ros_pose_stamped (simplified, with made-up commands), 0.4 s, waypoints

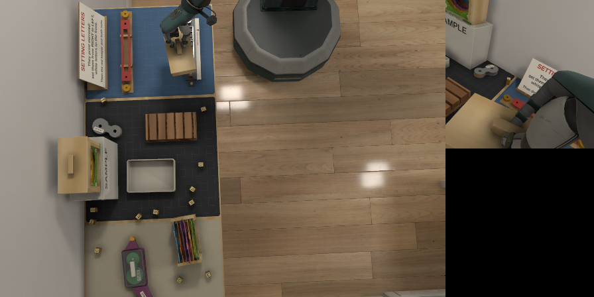R 418 -492 192, 38 3 -92, 12 -99 2, 3, tips 15 32 124, 16 56 126, 7 44 63. Base. Camera 888 -375 1398, -12 1 -99, 3 100 1
pose: {position: {x: 0.4178, y: -0.4919, z: 0.1918}, orientation: {x: -0.979, y: -0.063, z: -0.195, w: 0.000}}
gripper: {position: 0.0029}
thumb: {thumb_x: 0.0149, thumb_y: 0.0322, thumb_z: 0.1241}
index: {index_x: 0.0160, index_y: 0.0559, index_z: 0.1257}
middle: {middle_x: 0.0066, middle_y: 0.0443, middle_z: 0.0630}
base: {forward: 0.0000, left: 0.0000, turn_left: 0.000}

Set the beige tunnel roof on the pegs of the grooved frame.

pose: {position: {x: 0.4186, y: -0.4925, z: 0.1910}, orientation: {x: -0.979, y: -0.062, z: -0.193, w: 0.000}}
gripper: {position: 0.0000}
thumb: {thumb_x: 0.0162, thumb_y: 0.0448, thumb_z: 0.1204}
index: {index_x: 0.0181, index_y: 0.0432, index_z: 0.1211}
middle: {middle_x: 0.0065, middle_y: 0.0443, middle_z: 0.0628}
base: {forward: 0.0574, left: 0.0000, turn_left: 0.000}
